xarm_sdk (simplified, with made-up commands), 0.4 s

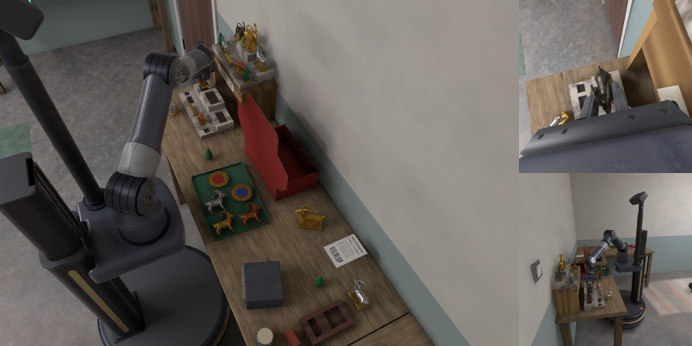R 473 600 121, 9 55 -83, 99 1 11, 25. Base. Camera 122 -691 1147, 27 55 -79, 91 -42 2
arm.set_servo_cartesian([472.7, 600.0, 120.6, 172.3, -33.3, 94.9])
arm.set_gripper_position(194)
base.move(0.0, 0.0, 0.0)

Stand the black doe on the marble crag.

arm.set_servo_cartesian([473.6, 600.9, 108.3, 172.0, -33.8, 95.4])
arm.set_gripper_position(7)
base.move(-0.1, -0.1, 0.0)
